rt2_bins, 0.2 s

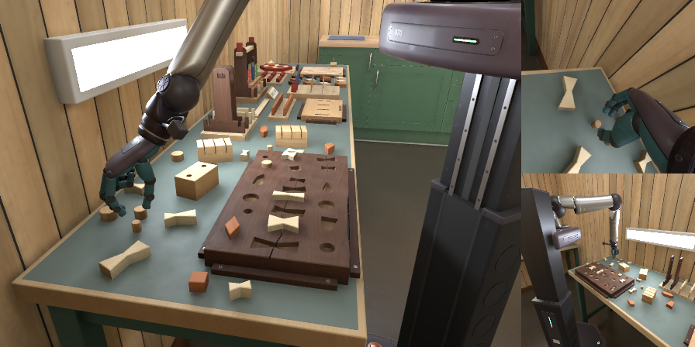R 563 -243 59, 0 0 -100, 100 0 0, 31, tips 15 24 125, 24 69 125, 6 70 125, -10 40 66, -21 39 60. Base. Camera 583 432 429, -36 -83 -43, -92 40 -1

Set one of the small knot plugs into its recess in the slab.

0 128 128 119 128 128 128 174 128 129 128 128 128 128 128 128 128 128 128 128 128 128 128 128 128 128
